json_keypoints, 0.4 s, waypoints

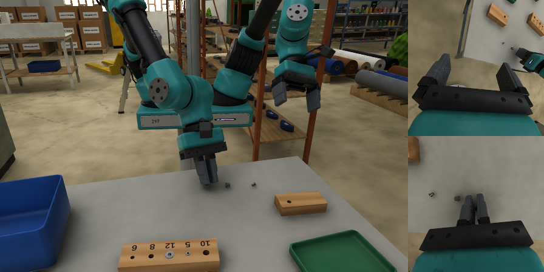R 705 17 24, 51 17 -85, 32 -95 0, 9. L 547 257 136, 69 -5 -73, 22 -94 27, 94. Camera 1216 -15 369, -90 4 -43, 5 100 -1
{"right": {"points": [644.6, -3.1, 125.4, 700.7, 30.8, 23.9, 709.8, 3.6, 23.9]}, "left": {"points": [464.9, 263.0, 223.3, 559.4, 203.2, 151.6, 534.9, 310.2, 120.7]}}

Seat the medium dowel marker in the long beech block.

{"right": {"points": [676.4, -15.9, 147.1, 735.0, 11.5, 45.5, 740.6, -7.7, 45.5]}}
